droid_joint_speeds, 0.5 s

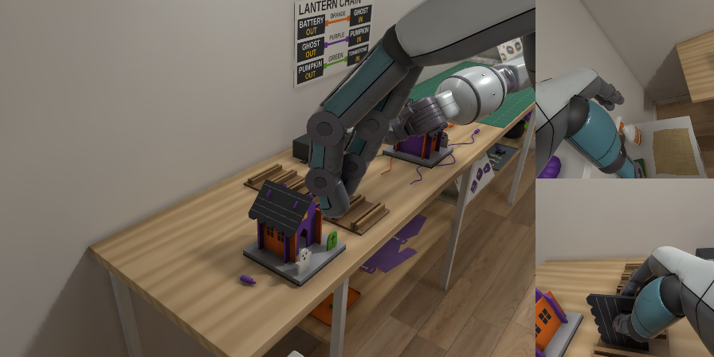R joints 88 73 -81 122 25 -41 115, 715 -263 120, 35 56 -75, 89 -44 9, 13, tips 22 41 153, 30 75 154, 6 75 155. L joints 43 91 26 110 94 -97 21, 504 545 524, 0 0 -100, -100 0 0, 119, tips 21 14 152, 30 -130 154, 6 -130 154. Torso joints 470. Base. Camera 528 810 667, 31 -83 -47, -94 -34 -2

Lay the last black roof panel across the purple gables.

[0.28, -0.24, -0.04, 0.01, 0.34, -0.81, -0.54, 0.88, 0.000, 0.000, 0.000, 0.000, 0.000, 0.000, 0.000, 0.000, 0.000, 0.00, 0.00, 0.00, 0.00, 0.00, 0.00, 0.00, 0.00, 0.000, 0.000, 0.000, 0.000, 0.000, 0.000, 0.000, 0.000, 0.000, 0.000, 0.000, 0.000, 0.000]
